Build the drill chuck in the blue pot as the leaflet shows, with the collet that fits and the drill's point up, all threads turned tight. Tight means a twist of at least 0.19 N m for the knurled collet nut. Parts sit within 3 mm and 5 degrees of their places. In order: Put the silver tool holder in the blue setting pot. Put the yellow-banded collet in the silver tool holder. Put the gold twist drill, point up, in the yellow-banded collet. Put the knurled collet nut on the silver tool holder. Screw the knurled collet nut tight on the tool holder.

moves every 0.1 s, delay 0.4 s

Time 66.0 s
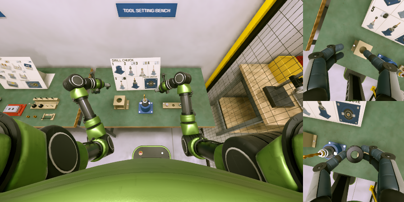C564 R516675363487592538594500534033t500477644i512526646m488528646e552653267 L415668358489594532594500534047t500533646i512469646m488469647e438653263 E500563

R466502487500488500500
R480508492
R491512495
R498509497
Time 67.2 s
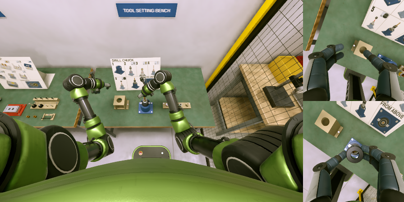C564 R487672353474592530576500565033t500477644i512526646m488528646e546651272 L415668358489594532594500534047t500533646i512469646m488469647e438653263 E500563

R498510500499500496500
R499516499
R499522499
R500527498500500499500
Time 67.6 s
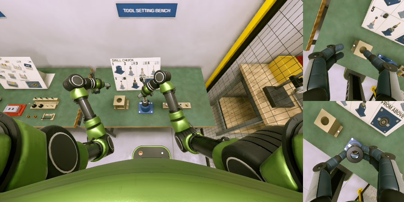C564 R487672353475592529576500565033t500477644i512526646m488528646e545651273 L415668358489594532594500534047t500533646i512469646m488469647e438653263 E500563

R501530498
R501529498
R501525499
R501519499
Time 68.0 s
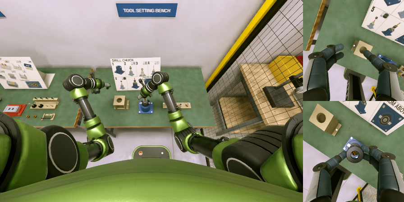C564 R486678353478593529576498565033t500477644i512526646m488528646e545651273 L415668358489594532594500534047t500533646i512469646m488469647e438653263 E500563

R501514499
R501511499
R501510499
R501510498
